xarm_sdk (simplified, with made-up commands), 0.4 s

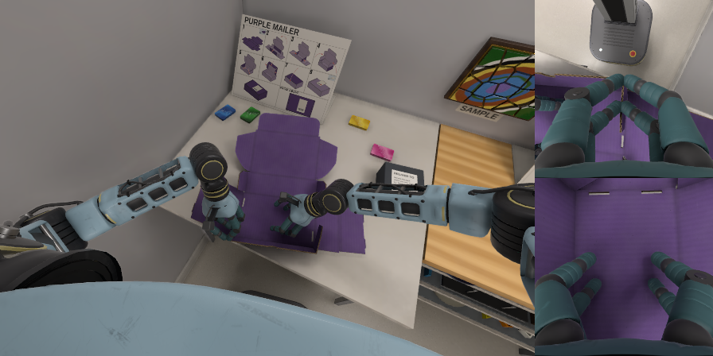R 381 39 848, -4 57 -82, 100 7 0, 62, tips 19 -39 131, 19 39 131, -19 39 131, -19 -38 131. L 286 164 911, -32 -17 -93, -13 98 -13, 0, tips 18 6 131, 19 -6 131, -19 -8 130, -19 2 129. Base. Head 13 59. Camera 113 16 1516, 51 12 -85, 23 -97 0
right.set_servo_cartesian([380.7, 38.6, 847.9, -179.9, -35.0, 94.2])
right.set_gripper_position(469)
right.move_thumb(18.7, -39.1, 131.2)
right.move_index(18.6, 38.7, 131.1)
right.move_middle(-18.6, 39.0, 131.1)
right.move_ring(-18.6, -37.6, 131.2)
left.set_servo_cartesian([286.0, 164.3, 911.5, -171.9, -19.9, -175.0])
left.set_gripper_position(0)
left.move_thumb(18.2, 6.3, 130.6)
left.move_index(18.6, -6.5, 131.3)
left.move_middle(-18.6, -8.1, 130.1)
left.move_ring(-18.6, 2.2, 129.2)
base.move(0.0, 0.0, 0.0)
head.move(13.5, 58.8)

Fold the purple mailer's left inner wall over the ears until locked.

right.set_servo_cartesian([381.1, 37.8, 845.7, -179.6, -34.9, 94.2])
right.set_gripper_position(472)
right.move_thumb(18.7, -39.3, 131.2)
right.move_index(18.6, 39.0, 131.1)
right.move_middle(-18.6, 52.2, 130.9)
right.move_ring(-18.6, -42.0, 132.2)
left.set_servo_cartesian([323.9, 165.4, 889.7, -172.1, -20.1, -174.9])
left.move_thumb(18.2, 3.3, 129.3)
left.move_index(18.6, -2.0, 128.9)
left.move_middle(-18.6, -7.2, 129.1)
base.move(0.0, -0.1, 0.0)
